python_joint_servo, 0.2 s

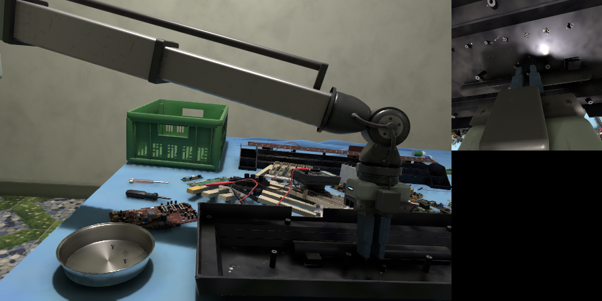R joints 17 79 289 289 -10 -77 75, 1065 -343 41, 0 -17 -98, -100 0 0, 16. Camera 746 -846 342, 9 96 -26, 99 -7 8
arm.servo_j([0.292, 1.385, 0.289, 0.289, -0.172, -1.336, 1.311])
arm.gripper.move(0.016)

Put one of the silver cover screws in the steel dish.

arm.servo_j([0.292, 1.376, 0.290, 0.290, -0.172, -1.327, 1.313])
